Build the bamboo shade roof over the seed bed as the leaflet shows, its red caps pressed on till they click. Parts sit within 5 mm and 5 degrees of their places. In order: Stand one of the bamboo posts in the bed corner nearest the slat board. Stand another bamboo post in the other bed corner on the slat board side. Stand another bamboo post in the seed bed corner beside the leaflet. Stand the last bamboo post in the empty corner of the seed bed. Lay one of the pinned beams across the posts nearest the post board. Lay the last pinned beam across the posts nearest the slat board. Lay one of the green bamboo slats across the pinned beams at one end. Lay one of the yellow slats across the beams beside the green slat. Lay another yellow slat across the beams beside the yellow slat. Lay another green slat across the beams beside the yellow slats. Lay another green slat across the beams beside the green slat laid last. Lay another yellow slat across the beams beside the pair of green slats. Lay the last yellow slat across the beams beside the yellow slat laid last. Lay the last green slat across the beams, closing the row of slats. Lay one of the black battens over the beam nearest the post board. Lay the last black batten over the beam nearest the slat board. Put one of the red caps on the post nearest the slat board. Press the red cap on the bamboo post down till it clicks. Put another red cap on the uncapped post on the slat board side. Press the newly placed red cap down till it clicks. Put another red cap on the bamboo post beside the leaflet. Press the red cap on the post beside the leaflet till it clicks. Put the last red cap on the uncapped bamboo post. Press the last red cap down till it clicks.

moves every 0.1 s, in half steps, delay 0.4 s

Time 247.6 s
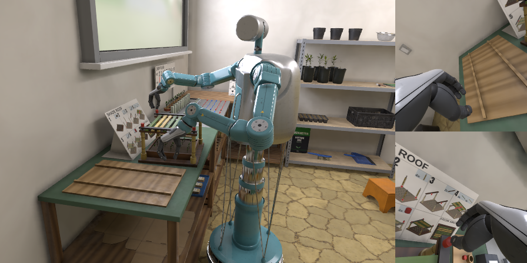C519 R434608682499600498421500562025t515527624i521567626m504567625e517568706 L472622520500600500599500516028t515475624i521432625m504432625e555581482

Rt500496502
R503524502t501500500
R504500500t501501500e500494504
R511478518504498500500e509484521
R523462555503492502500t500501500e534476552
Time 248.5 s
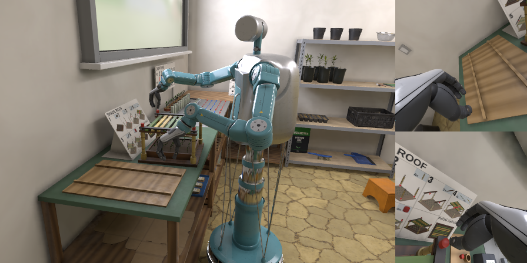C519 R435605685500600500421501561027t515525625i521567626m504567625e517566707 L471622520501600500599499516028t515475624i521432625m504432625e555581481

R529612573500472500500
R529616570500470500500
R529616570500468500500
R528614567499468502500
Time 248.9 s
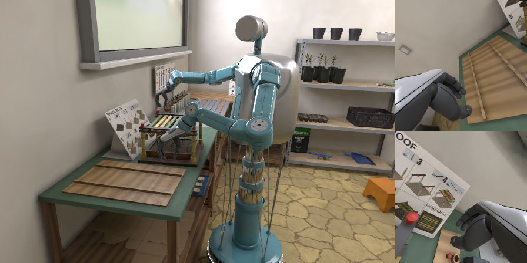C519 R444613705500600500412500547025t515527624i521567626m504567625e532564721 L471622520500600500599500516028t515475624i521432625m504432625e555581481

R522598557499472502500
R515574539502482501500
R507546520502490501500
R503526506
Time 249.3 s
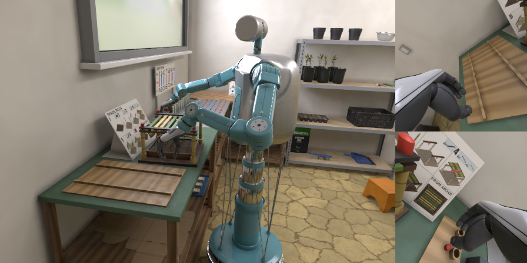C519 R450637720501600500404501526025t515527624i521567626m504567625e542567726 L471622520500600500599500516028t515475624i521432625m504432625e555581481

R499512502e493498496
hold
R498500499
hold
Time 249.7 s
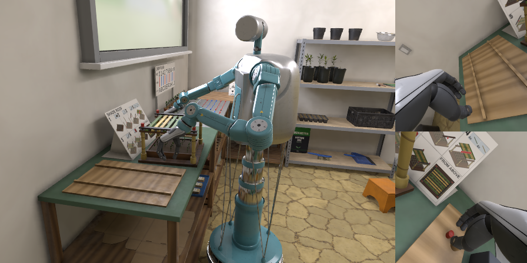C519 R452650727500600500401500515025t515527624i521567626m504567625e542572724 L471622520500600500599500516028t515475624i521432625m504432625e555581481

hold
hold
hold
hold
